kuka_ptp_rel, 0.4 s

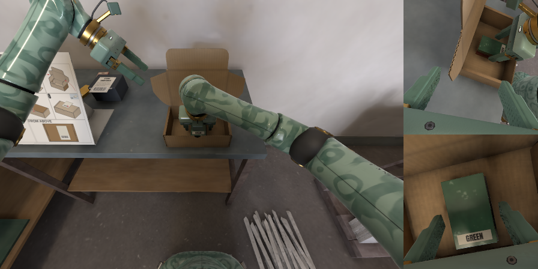R joints 74 6 -68 88 84 -123 111, 555 12 43, 33 0 -94, 1 -100 0, 75. L joints 85 33 -42 69 135 -119 -8, 624 185 215, 4 -64 -77, -99 -13 6, 79. Torso joints 239. Base. Head 0 52. Camera 185 0 466, 62 0 -78, 0 -100 0

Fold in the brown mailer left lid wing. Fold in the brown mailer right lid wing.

R: PTP_REL {A1 0.02, A2 -0.02, A3 -0.02, A4 0.03, A5 0.03, A6 -0.06, A7 0.08}
L: PTP_REL {A1 1.31, A2 -3.05, A3 1.50, A4 -7.41, A5 2.86, A6 -3.64, A7 -8.83}
